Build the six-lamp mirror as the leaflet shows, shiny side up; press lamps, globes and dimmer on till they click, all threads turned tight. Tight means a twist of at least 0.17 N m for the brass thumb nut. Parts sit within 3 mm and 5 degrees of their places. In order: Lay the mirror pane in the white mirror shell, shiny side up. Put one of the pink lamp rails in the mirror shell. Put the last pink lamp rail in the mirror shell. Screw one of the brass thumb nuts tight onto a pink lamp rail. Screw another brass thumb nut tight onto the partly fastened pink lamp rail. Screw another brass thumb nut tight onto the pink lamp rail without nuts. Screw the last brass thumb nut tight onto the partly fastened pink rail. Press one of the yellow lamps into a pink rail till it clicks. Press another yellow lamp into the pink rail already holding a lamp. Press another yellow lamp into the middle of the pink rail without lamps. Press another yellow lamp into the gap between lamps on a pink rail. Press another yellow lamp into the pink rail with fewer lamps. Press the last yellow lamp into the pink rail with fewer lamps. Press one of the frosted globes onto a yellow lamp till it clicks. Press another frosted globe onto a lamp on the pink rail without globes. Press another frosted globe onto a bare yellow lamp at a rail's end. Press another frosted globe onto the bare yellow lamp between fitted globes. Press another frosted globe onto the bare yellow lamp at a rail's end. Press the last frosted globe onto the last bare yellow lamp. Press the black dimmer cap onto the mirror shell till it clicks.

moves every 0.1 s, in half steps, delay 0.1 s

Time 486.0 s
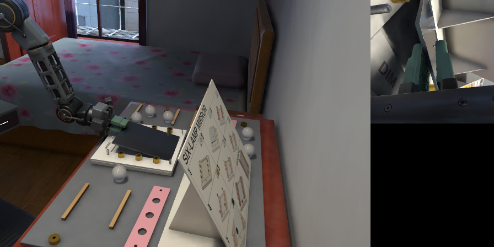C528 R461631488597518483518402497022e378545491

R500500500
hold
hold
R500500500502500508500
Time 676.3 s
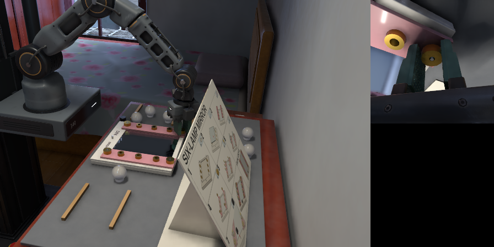C528 R507637496500600500596500529024e441535508

R498500503499614502500
R499500502499614502500
R501500503499614502500
R501500503499606502500
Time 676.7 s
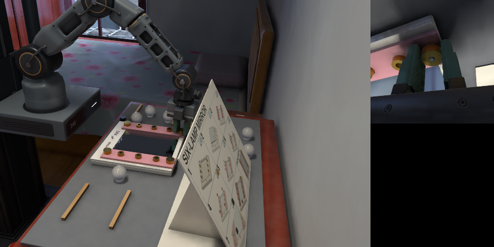C528 R506637496500600500585500448024e441535508

R501498503500568500500
R501498503500526500500
hold
hold
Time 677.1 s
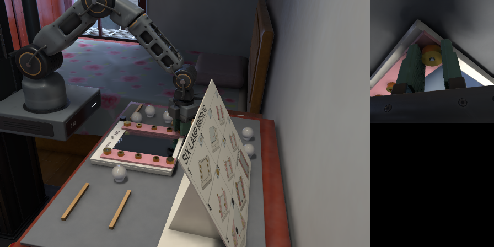C528 R506637496500600500566500425024e441535508

R501498503500502500510
R501498503500502500506
hold
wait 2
R500500500
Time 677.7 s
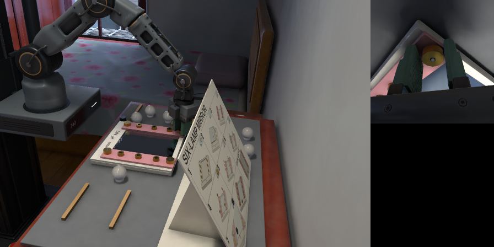C528 R507637497500600500566500425030e441535508

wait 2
R500488500
R504476505500498500496
R517476529500494500500
R534484559500490500500
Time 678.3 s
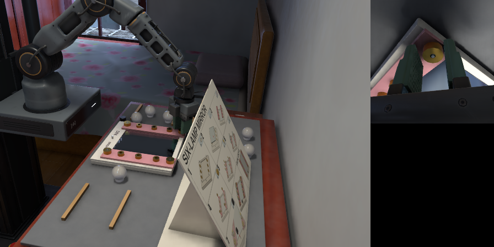C528 R507634497500600500567500425030e441534509

R547488580500486500500
R551486585500484500500
R541492570500486500500
R530498551500490500500
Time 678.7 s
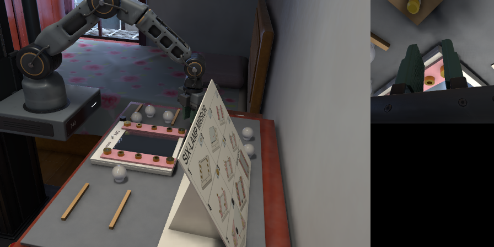C528 R518631515500600499575500433026e445538517

R518502532501494498500
R512502519501496498500
R506500509
hold
